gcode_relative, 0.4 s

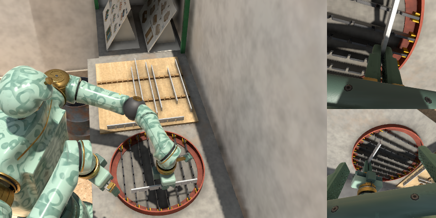R 370 -130 311, 10 26 -96, -89 45 3, 110. L 544 15 95, -1 0 -100, 37 -93 -1, 5. Base. Camera 612 -595 1176, -9 67 -74, 98 17 3

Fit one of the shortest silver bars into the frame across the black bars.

T2 G91 G1 X-0.3 Y-15.7 Z-31.1 A0.0 B-0.1 C-1.1 S0.0
